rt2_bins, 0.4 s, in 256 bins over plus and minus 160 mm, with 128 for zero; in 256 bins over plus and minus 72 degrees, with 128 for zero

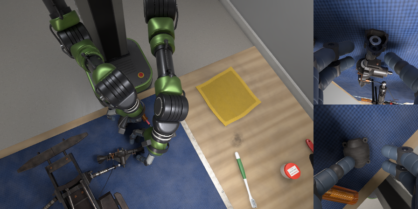R 620 -146 31, -16 -28 -95, -60 -74 32, 35, tips 0 -23 143, 12 28 146, -12 29 147. L 741 -140 31, -19 -47 -86, 98 -17 -12, 39, tips 0 33 145, 12 -23 146, -12 -22 146. Camera 847 -164 722, -30 21 -93, 44 90 6

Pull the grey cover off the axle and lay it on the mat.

0 128 128 128 128 128 128 143 128 124 128 128 127 128 128 128 128 128 128 128 128 128 128 181 128 122 128 128 127 128 128 127 128
